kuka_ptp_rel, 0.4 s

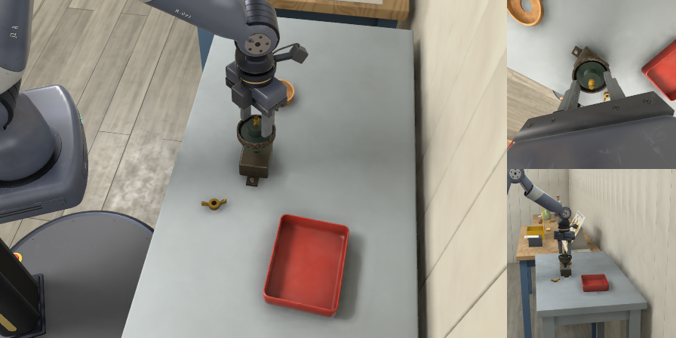R joints 10 38 87 0 56 -38, 513 -81 131, 0 0 -100, 47 -88 0, 47. Torso joints 528. Camera 339 -721 904, 15 56 -81, 96 -26 -1

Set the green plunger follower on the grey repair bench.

PTP_REL {A1 -0.03, A2 0.41, A3 0.12, A4 -0.02, A5 -0.48, A6 0.03}
